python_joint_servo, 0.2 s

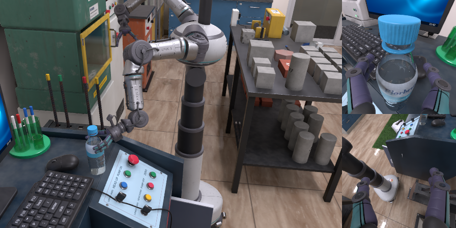R joints 138 25 24 97 17 -62 -20, 319 -71 1128, -26 73 -63, 95 31 -4, 83, tips 0 -50 96, 8 49 97, -8 49 97. L joints 100 29 -33 93 -7 70 116, 351 516 975, 80 54 -26, 54 -84 -5, 72, tips 0 42 96, 8 -40 97, -8 -41 97. Torso joints 416. Camera 93 1337 1573, 1 -87 -50, -100 -3 4
right.servo_j([2.403, 0.443, 0.416, 1.686, 0.296, -1.081, -0.351])
right.gripper.move(0.083)
right.move_thumb(0.000, -0.050, 0.096)
right.move_index(0.008, 0.049, 0.097)
right.move_middle(-0.008, 0.049, 0.097)
left.servo_j([1.752, 0.502, -0.571, 1.626, -0.130, 1.217, 2.029])
left.gripper.move(0.072)
left.move_thumb(0.000, 0.042, 0.096)
left.move_index(0.008, -0.040, 0.097)
left.move_middle(-0.008, -0.041, 0.097)
torso.move(0.416)

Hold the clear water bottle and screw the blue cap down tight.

right.servo_j([2.481, 0.325, 0.391, 1.703, 0.256, -1.032, -0.268])
left.servo_j([1.601, 0.559, -0.460, 1.470, -0.072, 1.314, 2.012])
left.move_middle(-0.008, -0.042, 0.097)
